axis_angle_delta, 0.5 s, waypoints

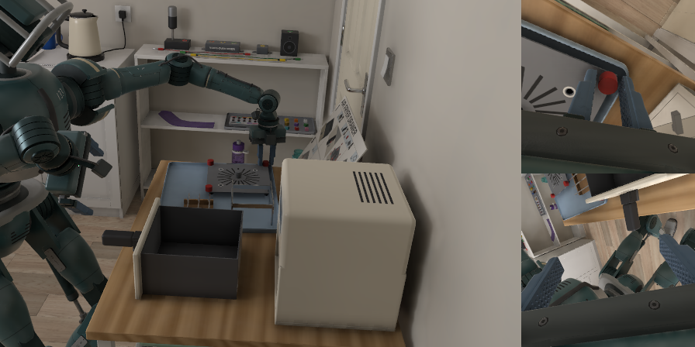R 409 -171 1079, -14 70 -70, 27 -65 -71, 110. L 437 610 815, 0 1 -100, 78 63 0, 27. Base. Camera 1090 -911 1587, -36 82 -44, 90 43 5

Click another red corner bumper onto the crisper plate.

right position: 0.0 0.1 0.0
left position: 0.0 0.0 1.5
base: 0.0 0.0 0.0
